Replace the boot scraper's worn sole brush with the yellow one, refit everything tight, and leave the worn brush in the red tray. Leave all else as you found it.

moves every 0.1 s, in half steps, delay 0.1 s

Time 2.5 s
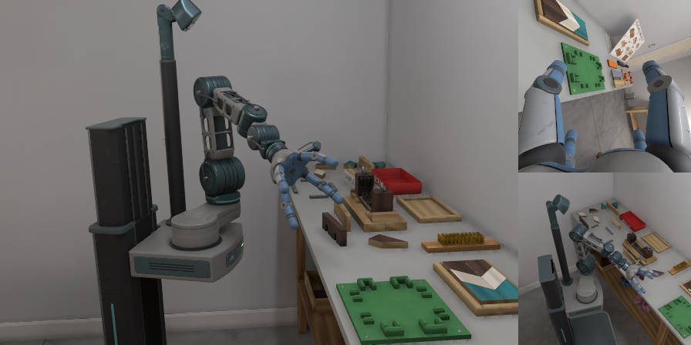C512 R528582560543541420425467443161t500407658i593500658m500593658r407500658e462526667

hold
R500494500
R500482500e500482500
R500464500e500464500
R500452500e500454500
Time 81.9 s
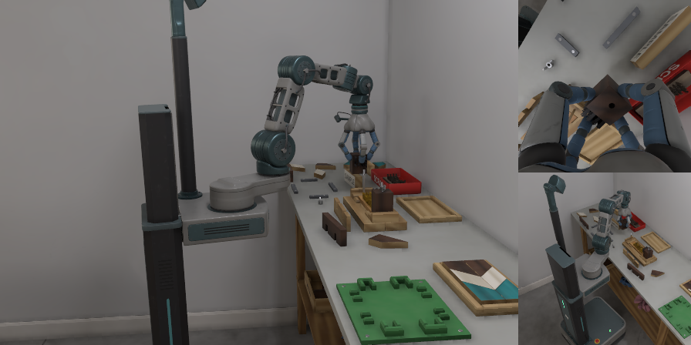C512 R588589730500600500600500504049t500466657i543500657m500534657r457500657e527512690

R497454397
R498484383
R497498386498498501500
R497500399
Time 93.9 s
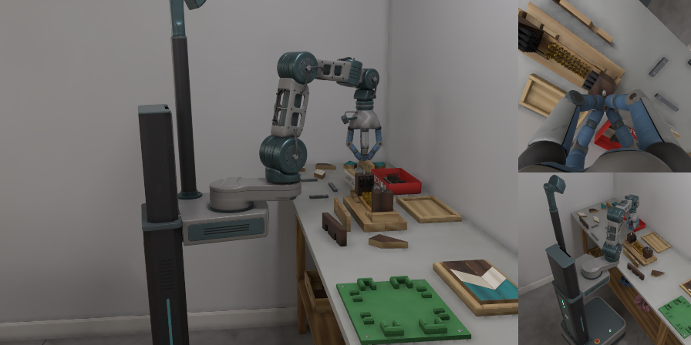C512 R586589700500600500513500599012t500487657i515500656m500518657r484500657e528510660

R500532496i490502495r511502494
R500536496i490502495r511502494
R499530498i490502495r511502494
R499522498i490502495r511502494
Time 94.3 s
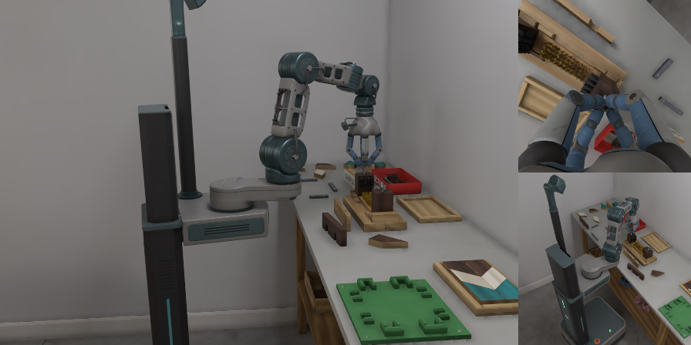C512 R586595699499600500514500599012t500487657i515500656m500518657r484500657e529511660

R500518500i490502495m500487494r511502494
R500516500i490502495r511502494
R498512501i490502495r511502494
R498506501500516500500i490502495r511502494
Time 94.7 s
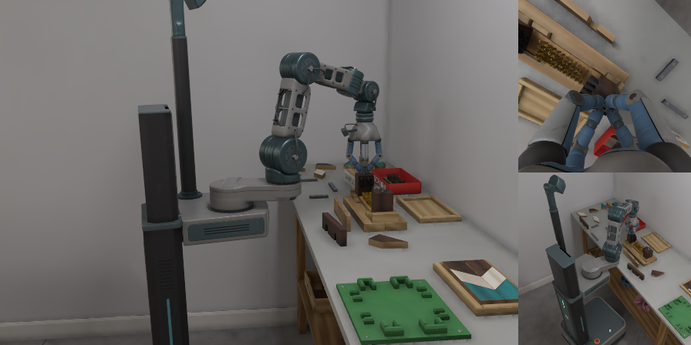C512 R586599699500600500514500599012t500487657i515500656m500517657r484500657e530511661

R498504501500548500500i490502495r511502494
R498504501500572500500i490502495r511502494
R498504501500580500500i490502495r511502494
R499504503500580500500i490502496r511502495
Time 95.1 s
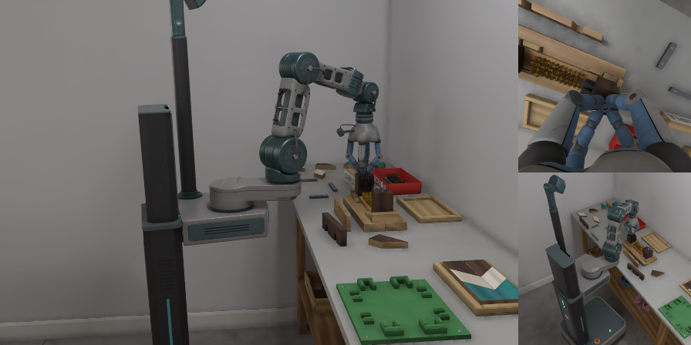C512 R586599699500600500548500588012t500487657i515500656m500517657r484500656e529510662

R499504503500580500500i490502496r511502495
R499504503500564500500i490502495r511502494
R499504503498532501500i490502495r511502494
Ri491502495r511502494
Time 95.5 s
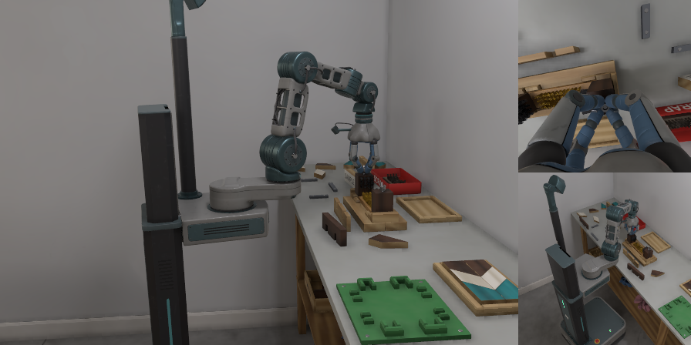C512 R586599699500600500584500554012t500486657i515500657m500517657r484500657e528510664

R500504500501502502500i491502495r511502494
Ri491502495r511502494
R500504500500500500500i491502495r511502494
Ri491502496r511502495
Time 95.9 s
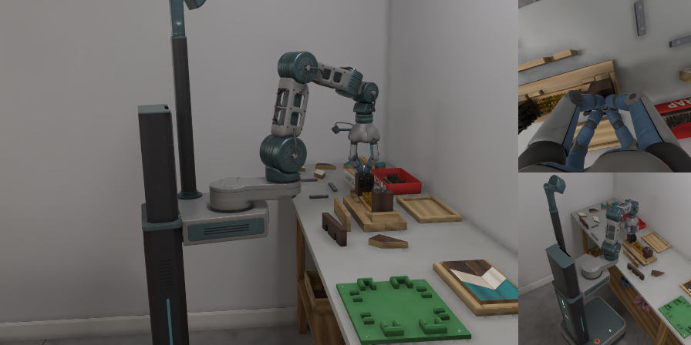C512 R586599699500600500584500554012t500486657i515500657m500517657r484500656e528510663

Ri491502496r511502495
Rt500504498i493501497m500490495r508501496
R501502502t500501500i498501499m500497499r503501499
R504502503t500499500i501500500m500501500r499500500
Rt500497500i503500500m500503500r497500500
R501500502t500495500i505500500m500505500r495500500
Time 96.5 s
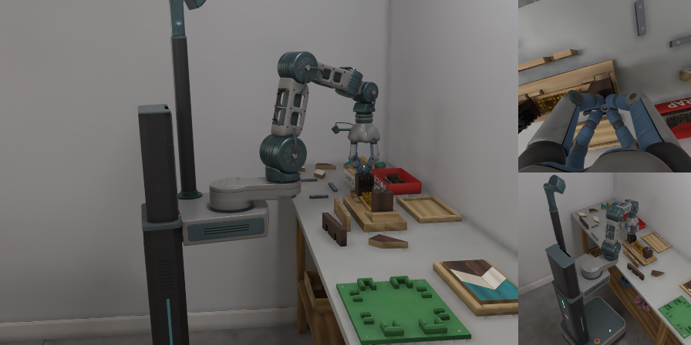C512 R586599699500600500584500554015t500485657i516500657m500518657r483500657e528510664

R499498498t500484499i518500500m500517500r482500500
R495496496t500469499i527500500m500527500r472500500
R494498497t500476500m500522500r478500500
R494498497i515500500m500513500r487500500
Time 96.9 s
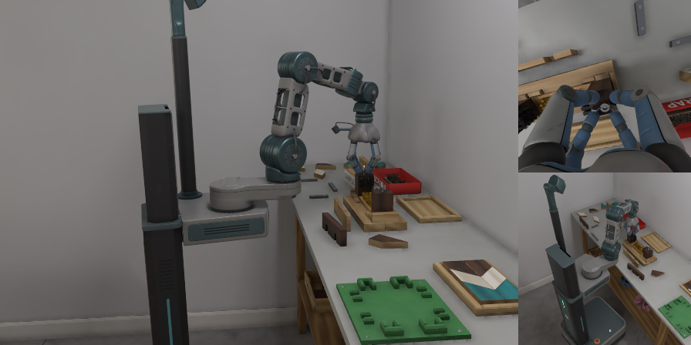C512 R586598699500600500584500554063t500458657i539500657m500540657r460500657e527510663

R495498496
R495496496
R494496497
R494498497
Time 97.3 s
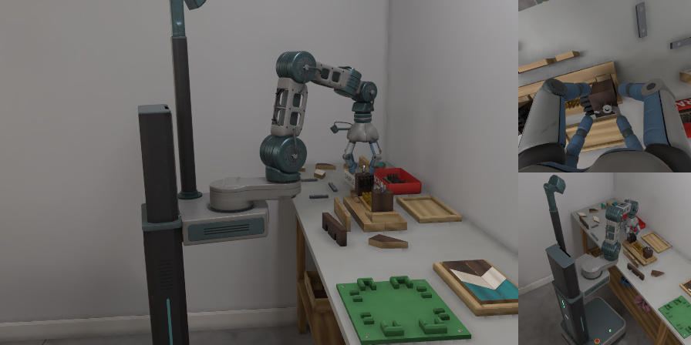C512 R585598698500600500584500554070t500455657i544500657m500544657r456500657e526510662

R495498496
R495498496
R494498497
R494498494
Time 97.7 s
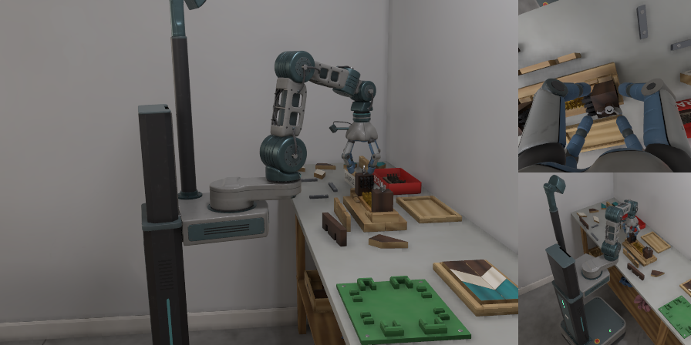C512 R583597698500600500584500554070t500455657i545500657m500544657r456500657e525509661

R499498478
R501500461
R489500454
R471500459
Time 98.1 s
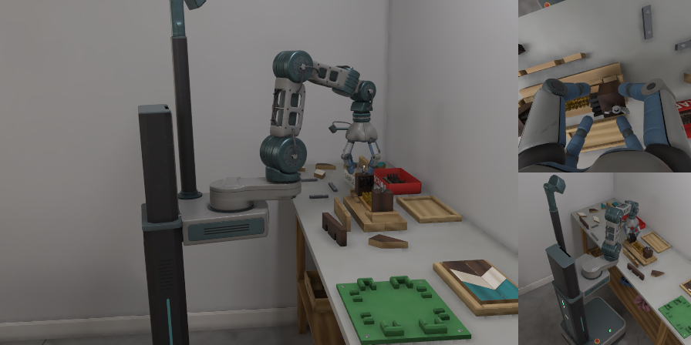C512 R583597692500600500584500554070t500455657i545500657m500544657r456500657e523509657

R457500475
R452500492
R457500512
R464500531
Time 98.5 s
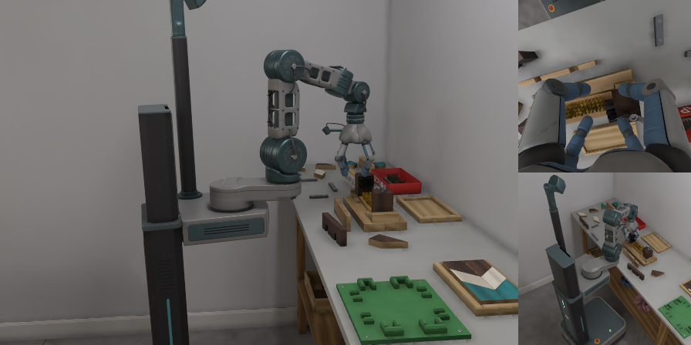C512 R573597688500600500585500553072t500455657i545500657m500547658r456500657e515508653

R481500544
R499500548m500498500
R520500541
R535502531
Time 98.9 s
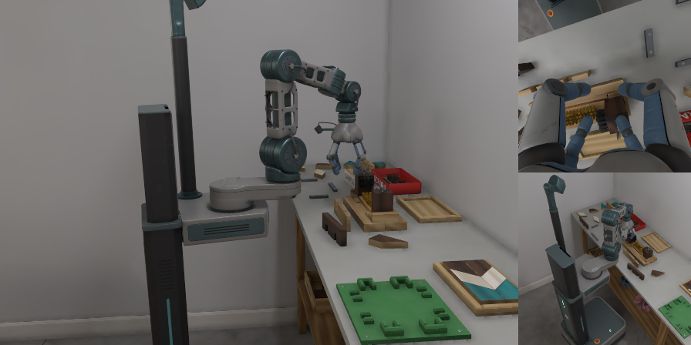C512 R572597696500600500584500554068t500455657i545500657m500542657r456500657e517508658

R543502513m500503500
R545502496m500505500
R539500475m500506501
R526500461
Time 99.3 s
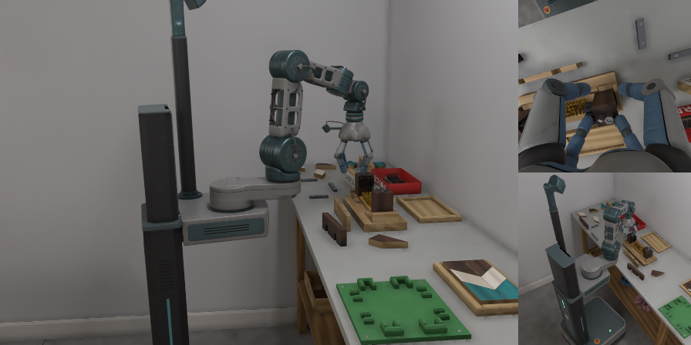C512 R580597698500600500584500554068t500455657i545500657m500542657r456500657e523509661

R509500454m500504501
R491500455
R471500463
R458500477e467496468
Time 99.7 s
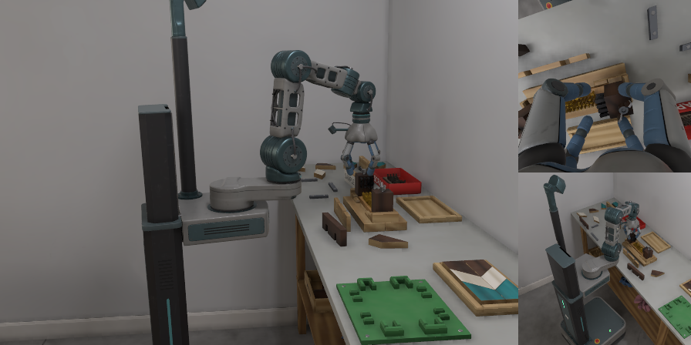C512 R581597689500600500584500554075t500455657i545500657m500550658r456500657e520509656

R455500497m500496499
R456500515m500494499
R466500534m500493499
R482500546m500493499
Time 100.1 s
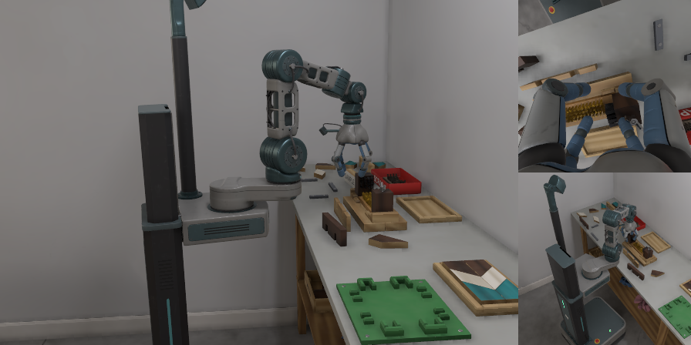C512 R572598689500600500585500553074t500455657i545500657m500548658r456500657e515508653

R504500545m500495499
R523502542m500498500
R538502527m500501500
R545502512m500504501
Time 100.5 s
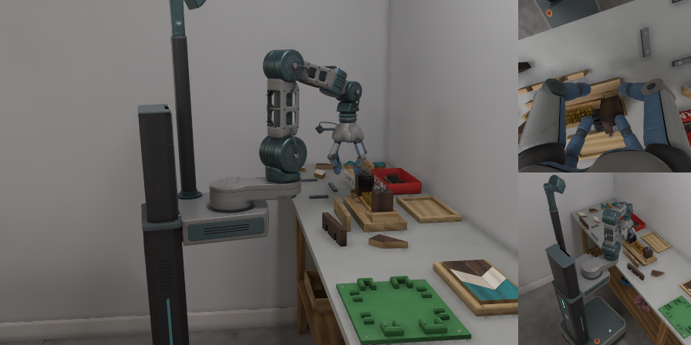C512 R574598698500600500584500554065t500455657i545500657m500539656r456500657e520509659

R544500490m500506501
R538500473m500507502
R524500460m500507502
R506500453m500506501
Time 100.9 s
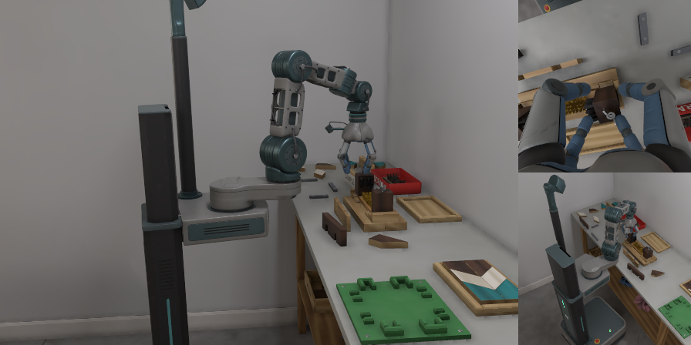C512 R582598696500600500584500554069t500455657i545500657m500543657r456500657e524509659

R485500456
R469500464
R458500482m500497500
R454502500m500495499
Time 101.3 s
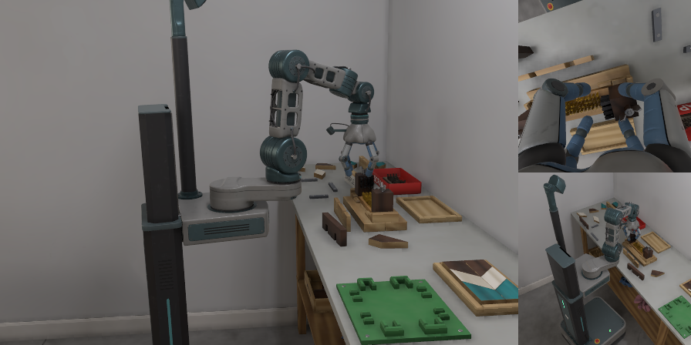C512 R578598688500600500584500554077t500455657i545500657m500551658r456500657e518508654

R457500521m500493499
R467500536m500492499
R486500546m500493499
R505502547m500496500
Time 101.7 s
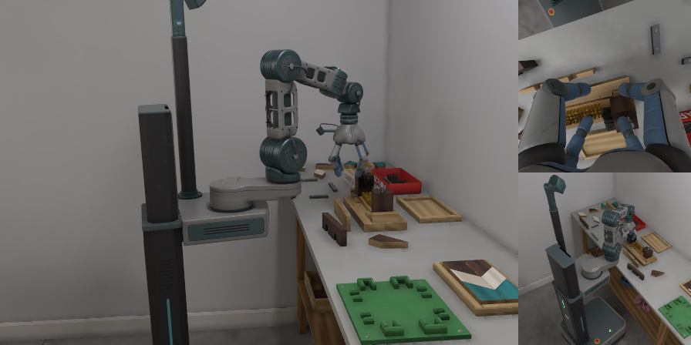C512 R571598692500600500585500553070t500455657i545500657m500544657r456500657e515508655

R525502539
R539502526
R547500506m500504501
R546500489m500506501
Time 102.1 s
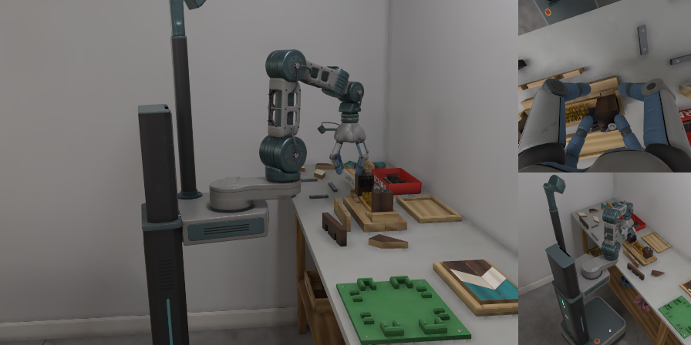C512 R577598699500600500584501554064t500455657i545500657m500538657r456500657e522509661

R536500469m500507501
R522502456m500507501
R502500453m500506501
R483500457
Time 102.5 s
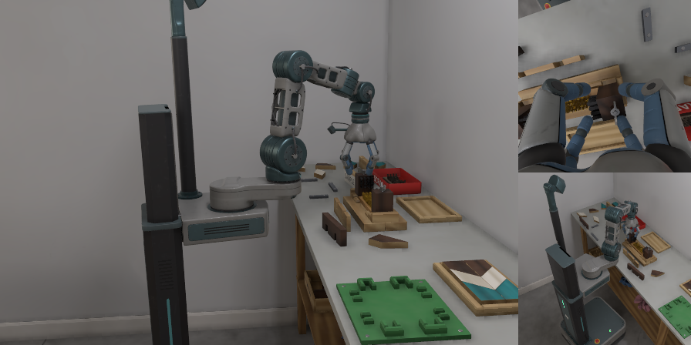C512 R582598693500600500584500554072t500455657i545500657m500547658r456500657e523509658

R465500469
R456500483m500497499
R455500504m500495499
R458500523m500493498
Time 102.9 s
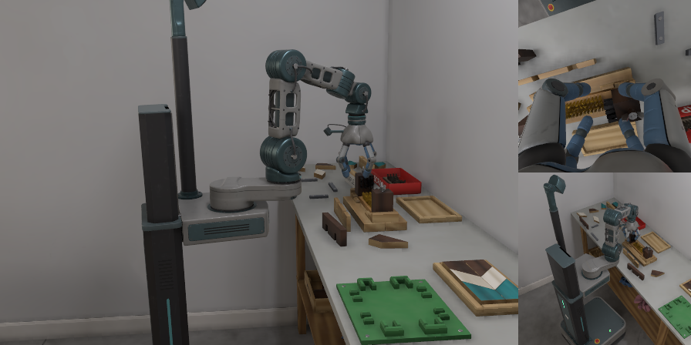C512 R574598688500600500585500553077t500455657i545500657m500551658r456500657e516508653

R471500539m500492499
R489500547m500493499
R511502546m500496500
R528502539
